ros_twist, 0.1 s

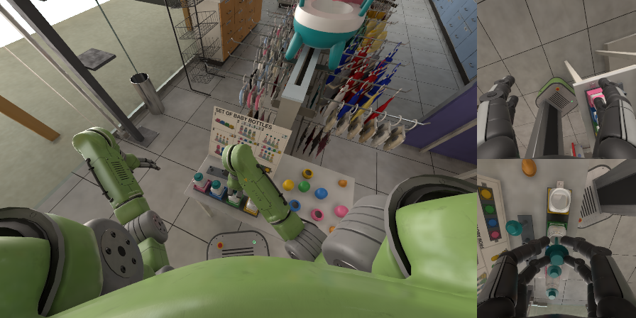R 330 -22 202, 0 0 -100, -92 38 0, 15, tips 19 -17 145, 18 14 145, -18 19 146, -18 -18 146. L 411 396 216, 0 0 -100, 67 -75 0, 126, tips 18 74 147, 18 -74 147, -18 -74 147, -18 74 147. Base. Camera 98 -4 852, 50 -4 -87, -8 -100 0

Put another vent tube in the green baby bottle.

right_twist: {linear: {x: -0.003, y: -0.002, z: -0.138}, angular: {x: -0.02, y: 0.03, z: 0.01}}
right_gripper: {position: 0.015}
right_thumb: {thumb_x: 0.000, thumb_y: 0.000, thumb_z: 0.000}
right_index: {index_x: 0.000, index_y: 0.000, index_z: 0.000}
right_middle: {middle_x: 0.000, middle_y: 0.000, middle_z: 0.000}
right_ring: {ring_x: 0.000, ring_y: 0.000, ring_z: 0.000}
left_twist: {linear: {x: 0.000, y: 0.000, z: 0.000}, angular: {x: 0.00, y: 0.00, z: 0.00}}
left_gripper: {position: 0.126}
left_thumb: {thumb_x: 0.000, thumb_y: 0.000, thumb_z: 0.000}
left_index: {index_x: 0.000, index_y: 0.000, index_z: 0.000}
left_middle: {middle_x: 0.000, middle_y: 0.000, middle_z: 0.000}
left_ring: {ring_x: 0.000, ring_y: 0.000, ring_z: 0.000}
cmd_vel: {linear: {x: 0.000, y: 0.000}, angular: {z: 0.00}}
